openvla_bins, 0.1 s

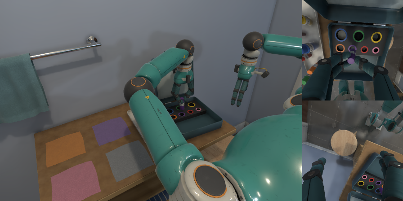R 396 -26 863, 5 84 53, -58 46 -67, 126, tips 0 -75 145, 12 74 146, -12 74 147. L 144 -7 894, 5 84 54, 92 -25 30, 6, tips 0 12 145, 12 -13 146, -12 -11 146. Camera 593, -5 -84 -54

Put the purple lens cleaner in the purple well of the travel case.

128 128 128 128 128 128 255 128 128 128 128 128 128 128 128 128 128 131 130 128 128 128 0 128 128 128 128 128 128 128 128 128
